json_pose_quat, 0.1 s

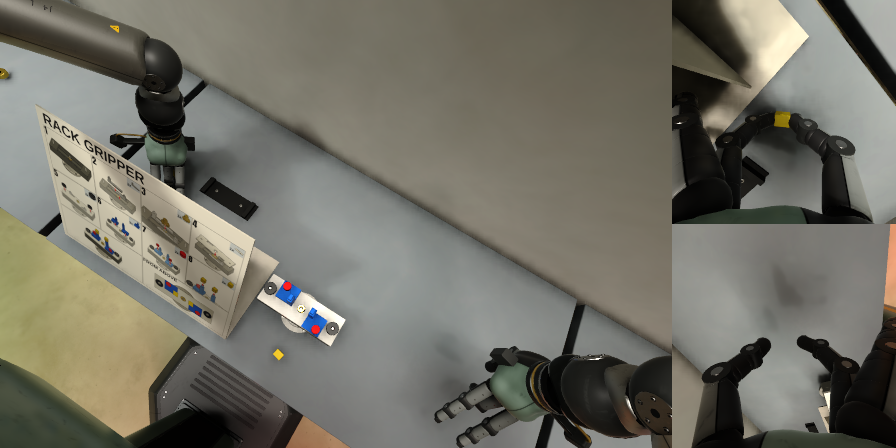R 403 -417 1003, -1 0 -100, -96 27 1, 30, tips 0 -25 145, 23 103 129, 0 23 147, -23 103 129. L 454 349 871, -16 20 -97, 77 64 0, 11, tips 0 13 144, 23 -95 135, 0 -16 146, -23 -96 135. Base. Camera 274 -121 1582, 37 10 -93, 51 -85 11
{"right": {"position": [0.403, -0.417, 1.003], "rotation": [0.002, 0.604, -0.797, -0.003], "gripper": 0.030, "thumb": [0.000, -0.025, 0.145], "index": [0.023, 0.103, 0.129], "middle": [0.000, 0.023, 0.147], "ring": [-0.023, 0.103, 0.129]}, "left": {"position": [0.454, 0.349, 0.871], "rotation": [0.115, -0.421, -0.898, -0.057], "gripper": 0.011, "thumb": [0.000, 0.013, 0.144], "index": [0.023, -0.095, 0.135], "middle": [0.000, -0.016, 0.146], "ring": [-0.023, -0.096, 0.135]}, "base": [0.000, 0.000, 0.000]}

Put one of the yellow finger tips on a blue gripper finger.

{"right": {"position": [0.403, -0.418, 1.003]}, "left": {"position": [0.454, 0.348, 0.877], "gripper": 0.000, "thumb": [0.000, -0.010, 0.131], "index": [0.023, -0.088, 0.140], "middle": [0.000, 0.021, 0.124], "ring": [-0.023, -0.089, 0.140]}}
